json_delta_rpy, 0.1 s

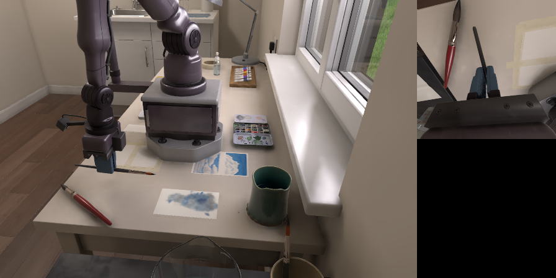R 229 -152 57, 0 -8 -100, -100 -2 0, 7. Camera 760 147 459, -86 -9 -50, -10 99 0

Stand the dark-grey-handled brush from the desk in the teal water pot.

{"arm": {"position": {"x": 3.7, "y": 15.0, "z": 12.2}, "rotation": {"roll": -2.0, "pitch": 0.0, "yaw": 0.5}, "grip": 0.00}}
